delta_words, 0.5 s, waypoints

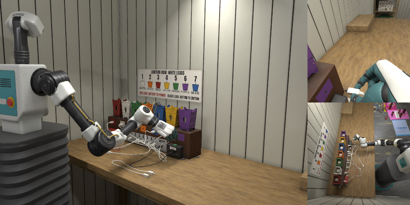R 113 401 1425, 44 77 47, 72 0 -69, 1, tips 16 35 123, 16 58 124, 7 45 63, -10 43 56, -22 41 51. Base. Camera 530, 0 14 99, 100 0 0

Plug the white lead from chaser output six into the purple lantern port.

R right 11 down 5 away 30 ccw 1 close 1t501508498i501491498r500500500l500500500 B500500500
